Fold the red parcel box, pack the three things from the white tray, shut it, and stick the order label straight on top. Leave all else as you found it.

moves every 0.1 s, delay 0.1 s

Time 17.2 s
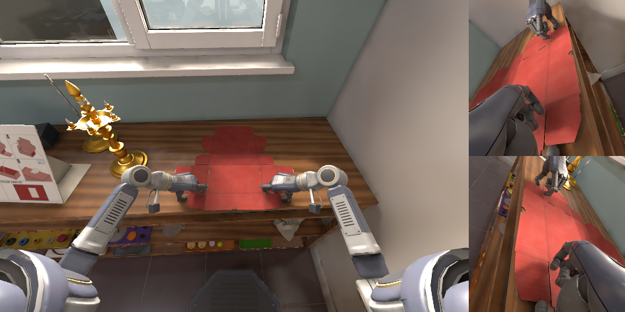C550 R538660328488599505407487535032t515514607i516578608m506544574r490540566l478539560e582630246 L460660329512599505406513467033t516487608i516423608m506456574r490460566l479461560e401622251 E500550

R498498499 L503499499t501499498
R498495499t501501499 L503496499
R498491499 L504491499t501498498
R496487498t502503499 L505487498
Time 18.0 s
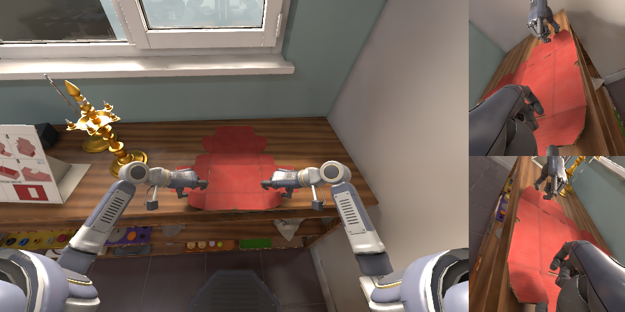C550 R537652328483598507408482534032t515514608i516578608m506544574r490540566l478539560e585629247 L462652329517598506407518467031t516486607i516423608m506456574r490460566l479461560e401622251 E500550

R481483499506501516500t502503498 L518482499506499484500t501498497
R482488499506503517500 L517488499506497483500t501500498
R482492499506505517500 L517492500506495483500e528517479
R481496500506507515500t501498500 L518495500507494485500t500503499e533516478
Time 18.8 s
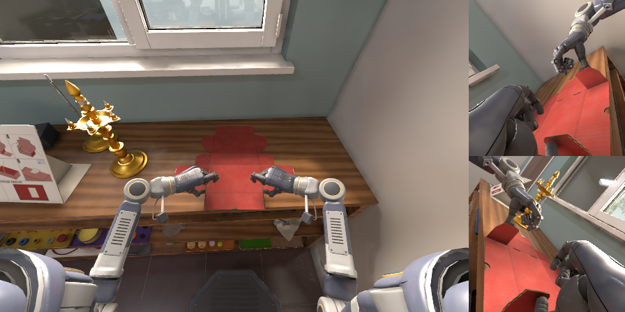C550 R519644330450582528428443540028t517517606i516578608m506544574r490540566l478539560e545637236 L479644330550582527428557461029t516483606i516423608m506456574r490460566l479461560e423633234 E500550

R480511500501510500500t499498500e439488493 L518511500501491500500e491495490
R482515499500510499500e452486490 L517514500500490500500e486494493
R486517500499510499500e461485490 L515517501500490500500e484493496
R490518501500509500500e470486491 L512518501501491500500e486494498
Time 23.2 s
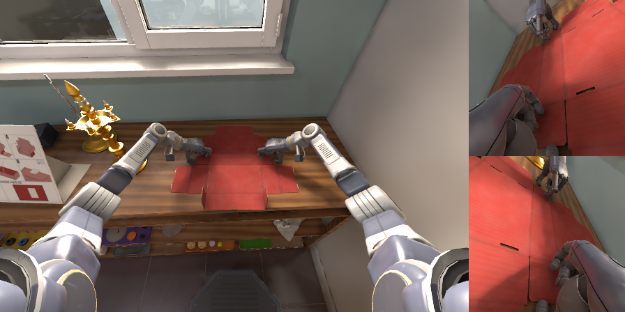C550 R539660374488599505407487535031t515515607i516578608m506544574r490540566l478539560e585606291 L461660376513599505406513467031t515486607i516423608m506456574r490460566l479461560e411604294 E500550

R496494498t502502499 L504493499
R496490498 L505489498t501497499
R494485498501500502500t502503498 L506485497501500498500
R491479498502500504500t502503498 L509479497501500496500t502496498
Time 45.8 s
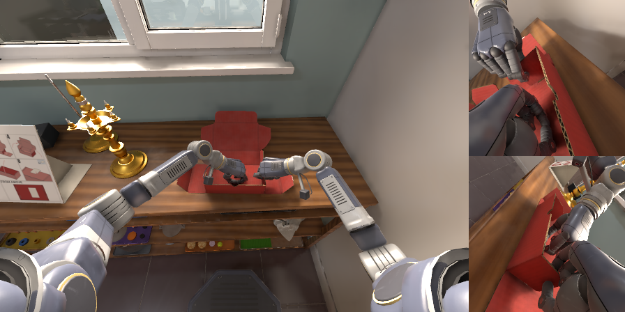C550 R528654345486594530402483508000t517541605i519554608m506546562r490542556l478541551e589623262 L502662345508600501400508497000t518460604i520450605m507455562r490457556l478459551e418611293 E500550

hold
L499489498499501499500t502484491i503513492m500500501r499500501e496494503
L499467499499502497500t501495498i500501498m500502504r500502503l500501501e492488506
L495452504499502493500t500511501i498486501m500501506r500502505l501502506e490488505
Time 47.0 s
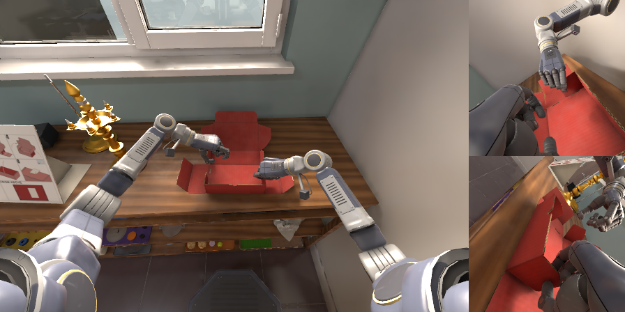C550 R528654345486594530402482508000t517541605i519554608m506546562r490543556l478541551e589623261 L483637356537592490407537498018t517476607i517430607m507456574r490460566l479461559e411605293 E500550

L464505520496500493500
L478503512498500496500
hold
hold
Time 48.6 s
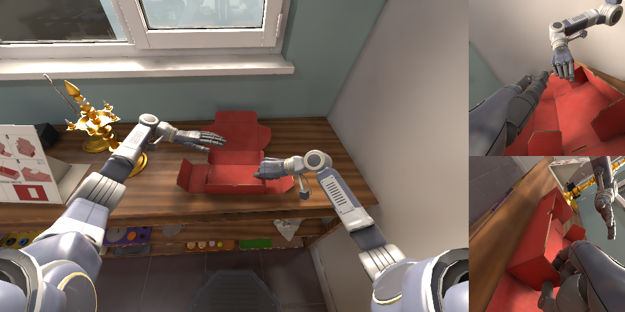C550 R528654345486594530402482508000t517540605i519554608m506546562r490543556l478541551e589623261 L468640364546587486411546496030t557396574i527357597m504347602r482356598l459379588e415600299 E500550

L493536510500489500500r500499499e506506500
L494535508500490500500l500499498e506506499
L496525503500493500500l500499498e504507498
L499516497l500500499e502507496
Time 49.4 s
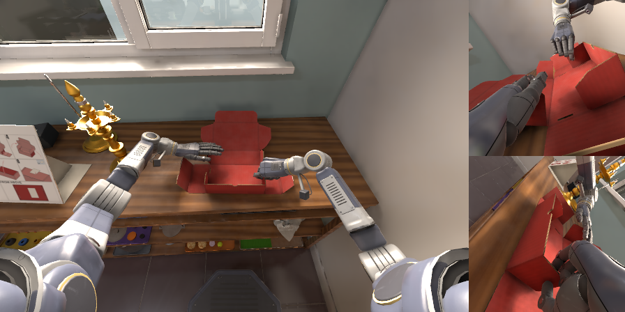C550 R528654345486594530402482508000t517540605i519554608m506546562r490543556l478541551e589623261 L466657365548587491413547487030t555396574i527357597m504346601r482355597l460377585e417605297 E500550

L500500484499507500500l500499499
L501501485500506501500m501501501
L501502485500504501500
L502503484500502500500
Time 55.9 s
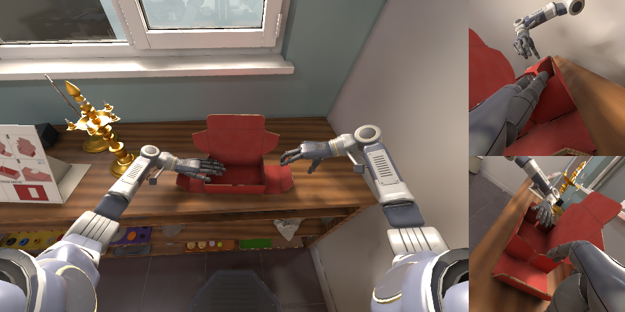C550 R559637347469595505406469516096t515488623i524606624m506607625r490541566l479539560e601610269 L468660346548587489412548498030t556397574i527357597m504346602r482355597l462376585e410616281 E500550

Ll498502502
Ll498502502
Lt500501501l498503503
Ll498503503
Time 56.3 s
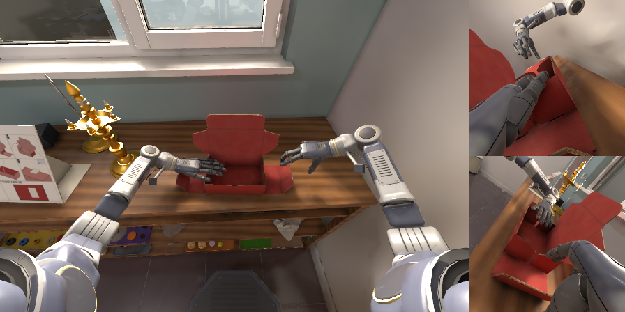C550 R559637347469595505406469516096t515488623i524606624m506607625r490541566l479539560e601610269 L468660346548587489412548498030t557396574i527357597m504346602r482355597l461377585e410616281 E500550

Lt499501502l498503503
hold
hold
Lt498501503
hold
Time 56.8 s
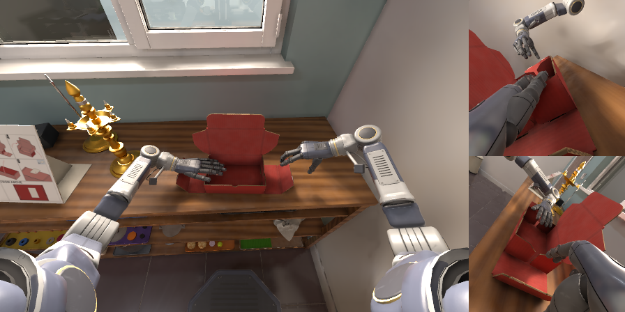C550 R559637347469595505406469516096t515488623i524606624m506607625r490541566l479539560e601610269 L468660346548587489412548498030t556396574i527357597m504346602r482355597l460378586e410616281 E500550

Ll499502502
Lt499501502
hold
Lt499501502
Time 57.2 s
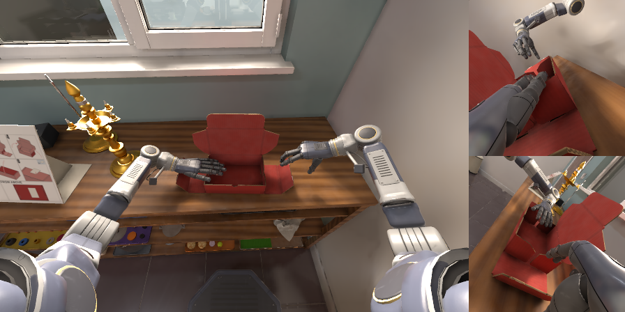C550 R559637346469595505406469516096t515488623i524606624m506607625r490541566l479539560e601610269 L468660346548587489412548498030t555396574i527357597m504346602r482355597l460378585e410616281 E500550

Lt498500502
hold
Lt499501502
Lt500501502l500502502
hold
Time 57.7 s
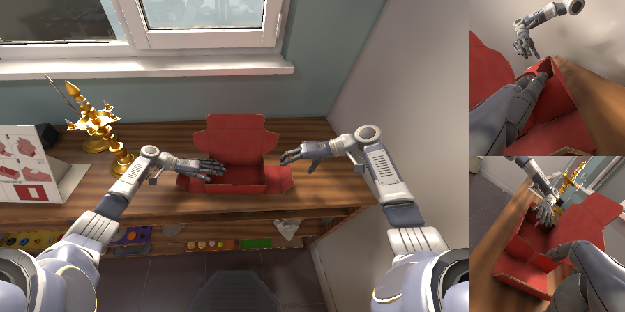C550 R559637346469595505406469516096t515488623i524606624m506607625r490541566l479539560e601610269 L468660346547587489412548498029t555396575i527357597m504346602r482355597l460378585e410616281 E500550

hold
Lt501502502l500502503
hold
Lt500501502l499502503
Ll499502502
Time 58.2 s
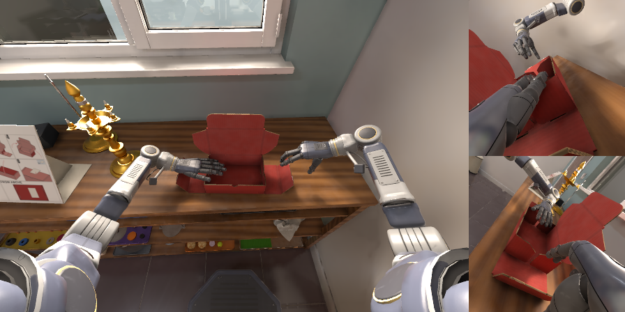C550 R559637346469595505406469516096t515488623i524606624m506607625r490541566l479539560e601610269 L468660346548587489412548498030t556396575i527357597m504346602r482355597l461377585e410616281 E500550

Ll499502502
Lt500501501
Ll499502502
Lt500501502
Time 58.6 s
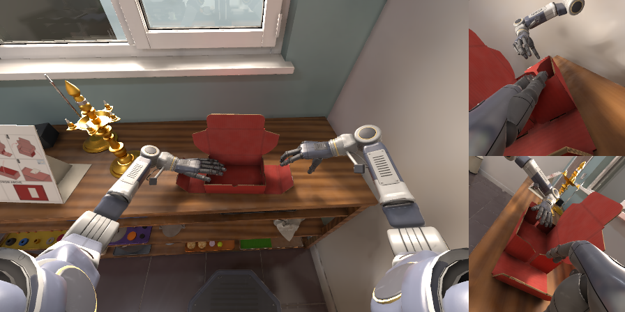C550 R559637346469595505406469516096t515488623i524606624m506607625r490541566l479539560e601610269 L468660346548587489412548498030t556396574i527357597m504346602r482355597l461377585e410616281 E500550

hold
Lt499501502
Lt499501502l498502503
hold
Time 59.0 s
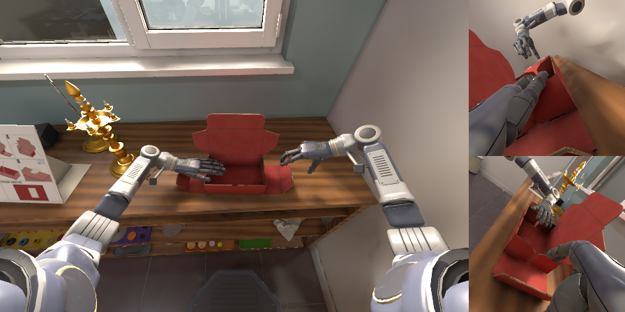C550 R559637346469595505406469516096t515488623i524606624m506607625r490541566l479539560e601610269 L468660346547587489412548498030t556396574i527357597m504346602r482355597l460376584e410616281 E500550

Lt499501503
Ll499503503
Ll499504504
Lt499502502
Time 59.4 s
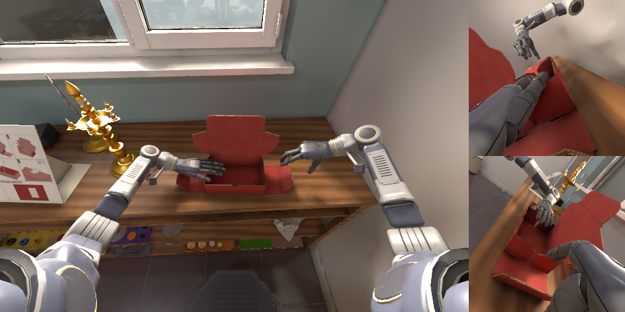C550 R559637347469595505406469516096t515488623i524606624m506607625r490541566l479539560e601610269 L468660346548587490412548499030t556397575i527357597m504346602r482355597l460376585e410616281 E500550

Lt499501502l498503503
hold
Lt498500501l497502501
Lt499500501l497501501
Ll497501500
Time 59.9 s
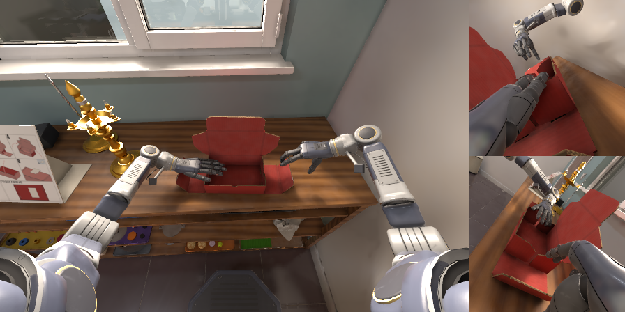C550 R559637347469595505406469516096t515488623i524606624m506607625r490541566l479539560e601610269 L468660346548587490412548499030t555397575i527357597m504346602r482355597l461378587e409616281 E500550

hold
Ll497502500
Lt498500501l497502500
Ll497501499
Ll497501498
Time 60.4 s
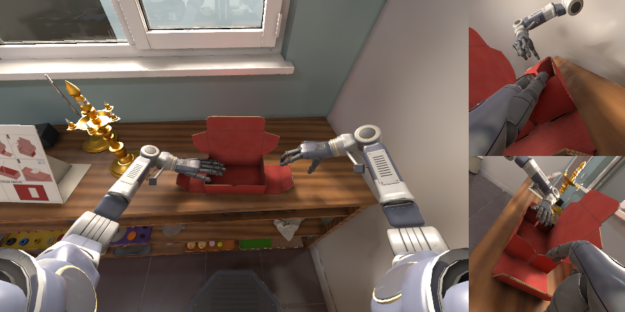C550 R559637347469595505406469516096t515488623i524606624m506607625r490541566l479539560e601610269 L468660346548587490412548499030t555396575i527357597m504346602r482355597l460377586e409616281 E500550

Ll497500498
Ll498499497
Ll500498496
Ll501500498
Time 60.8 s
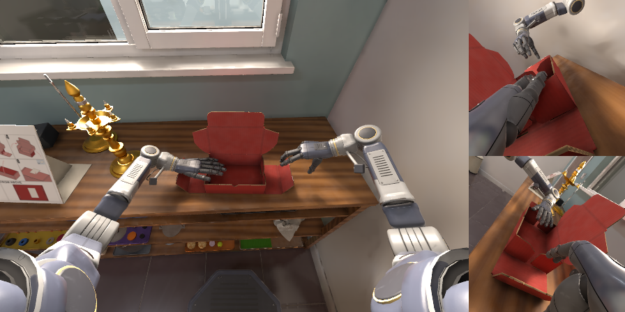C550 R559637346469595505406469516096t515488623i524606624m506607625r490541566l479539560e601610268 L468660346547587489412547498029t554395574i527357597m504346602r482355597l457375581e410616280 E500550

Lt500502502l502502501
Ll502502503
Lt500502503l502502504
hold
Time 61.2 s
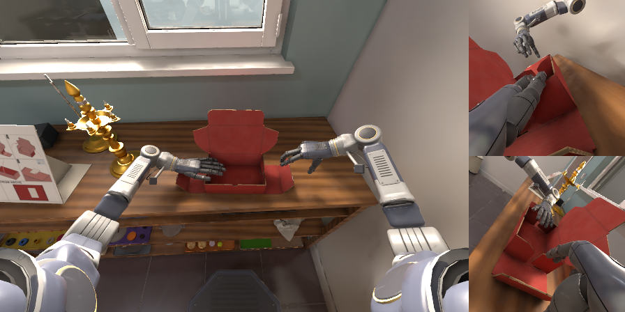C550 R559637346469595505406469516096t515488623i524606624m506607625r490541566l479539560e601610268 L468660346547588488412547497029t554396573i527357597m504346602r482355597l459376581e410616281 E500550

Ll501502504
R496508499
R491519499 Ll500502504
R488524500
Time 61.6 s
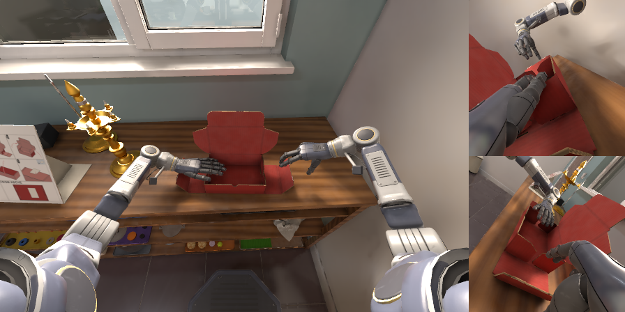C550 R558639346469595505406469516096t515488623i524606624m506607625r490541566l479539560e600611268 L468660346547587488412547497030t554396574i527357597m504346602r482355597l460376583e410616281 E500550

R488524500 Lt499501502l500503504
R492516500
R497506500 Ll500503504
Lt500501502l500503504
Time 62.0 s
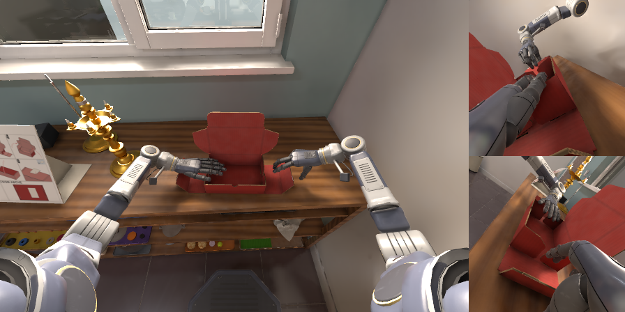C550 R554648347469595505406469516096t515488623i524606624m506607625r490541566l479539560e597615268 L468660346547587489412548498030t554396574i527357597m504346602r482355597l461377584e410616281 E500550

hold
Lt499501502l499503504
Lt498500502l499503504
R499499499 Lt497500502
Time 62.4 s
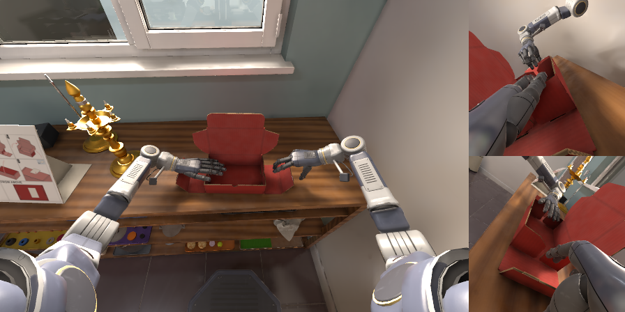C550 R554648347469595505406469516096t515488623i524606624m506607625r490541566l479539560e597615268 L468660346548587489412548498030t554396575i527357597m504346602r482355597l461376585e410616281 E500550

R498499499 Lt496500502l498503503
Lt498501501l498503503
Lt498500501
Lt497500502l498503503
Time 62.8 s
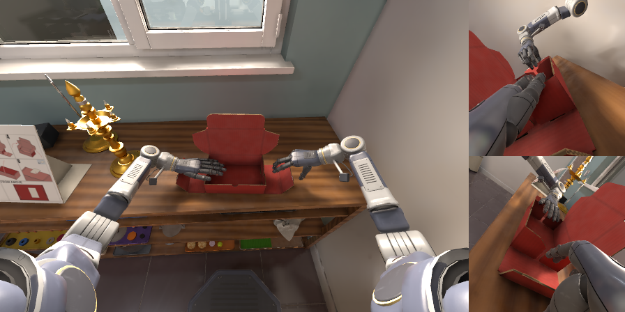C550 R553648346469595505406469516096t515488623i524606624m506607625r490541566l479539560e597615268 L468660346548587490412548499029t551395575i527357597m504346602r482355597l461377585e410616281 E500550

Lt498500502
hold
hold
Rt503516501i498497500m498488500 Lt499501501
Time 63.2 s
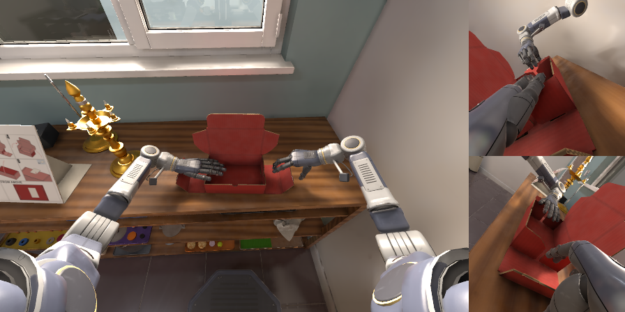C550 R553648346469595505406469516096t515488623i524606624m506607625r490541566l479539560e597615268 L468660346548587490412548499029t551395575i527357597m504346602r482355597l460378586e410616281 E500550

Rt504525503i498487503m498483501
Rt504538502i499483504m498485502 Lt498500501
Rt503535498i502483503m499483499
Rt503533495i502482501m499483498
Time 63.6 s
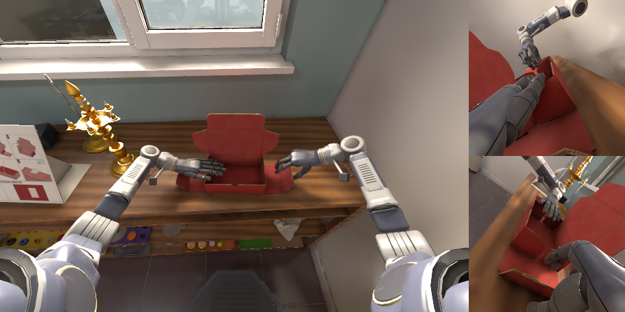C550 R553648346469595505406469516046t520526626i523588628m503586626r490541566l479539560e597615268 L468660346548587490412548499029t551395575i527357597m504346602r482355597l460378586e410616281 E500550

Rt503527493i500483500m500484497
Rt503521493i499483498m501484495 Ll499502502
Rt502524489i498483497m501485494
Rt501523487i498483496m501486494 Lt498500501
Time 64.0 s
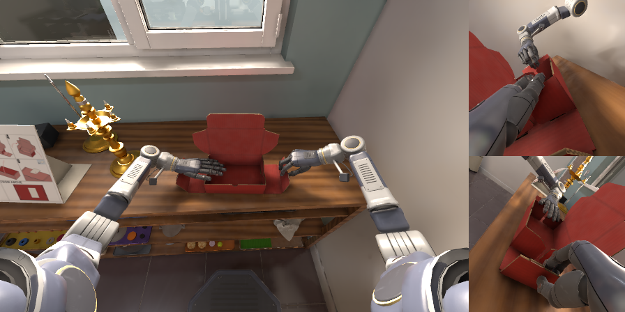C550 R553648346469595505406469516001t523552619i523568627m504569622r490541566l479539560e597615268 L468660346547587490412548499028t551395575i527357597m504346602r482355597l460378585e410616281 E500550

Rt500521487i498484495m501486493
Rt499519488i499484495
Rt498518488 Lt499500501
R499498500500501499500t497518487
R493490500499501494500t496518487
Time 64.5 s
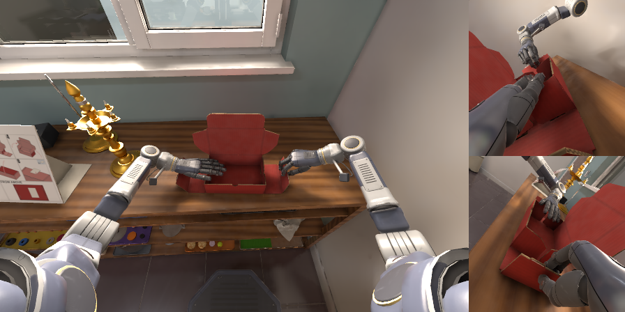C550 R553648346469595505406469515000t521554619i523565626m504568621r490541566l479539560e597615268 L468660346547587489412548499028t551395574i527357597m504346602r482355597l460377585e410616281 E500550

R487482501498501489500t496518486m500486494e508487509 Lt500501500
R483480501498500486500 Lt501501500
R481480500498500486500 Lt500501501
R479482500498501487500 Lt498500502
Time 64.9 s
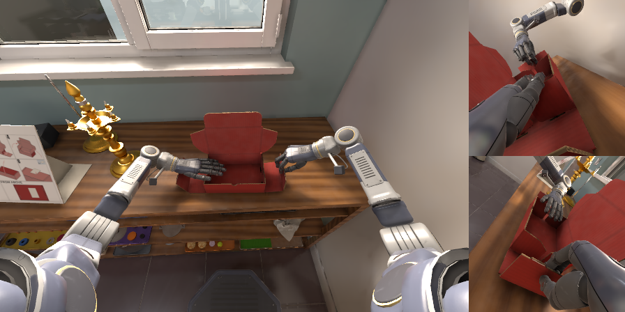C550 R549642347483599503403483516000t519553618i523563626m504567621r490541566l479539560e599610272 L468660346547587490412548499028t552395573i527357597m504346602r482355597l460377585e410616281 E500550

R477485501498501487500 Lt498500502
R475487501498501487500 Lt497500502
R473489500498500487500
R472492500498500487500e490480528
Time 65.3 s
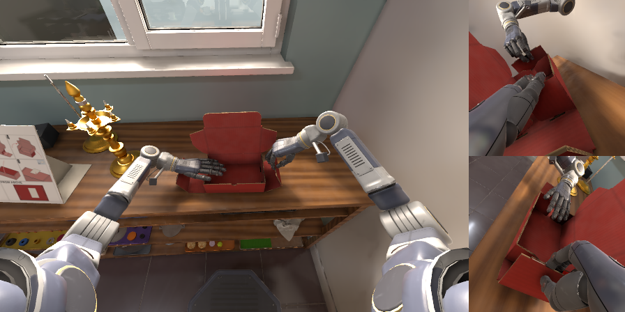C550 R539634347507600499402507517000t518553617i523562626m503567621r490541566l479539560e598601284 L468660346548587489412548498028t552395574i527357597m504346602r482355597l460377585e410616281 E500550

R471494501498500488500e486480529
R472497501498500488500e482482528
R475499501498501488500
R484500500499501493500 Lt498501502
